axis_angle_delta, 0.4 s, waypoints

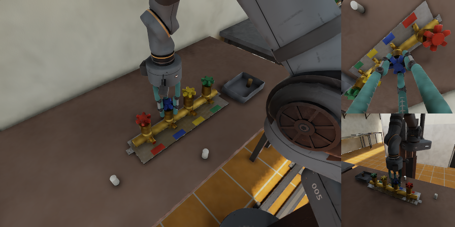R 439 -341 95, 0 0 -100, 67 74 0, 39. Base. Camera 364 92 552, 10 -67 -74, -99 -9 -6

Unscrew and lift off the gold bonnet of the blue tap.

position: 0.0 -0.1 0.0; rotation: -0.01 0.01 1.00 51.5; gripper: 0.0
base: 0.0 0.0 0.0
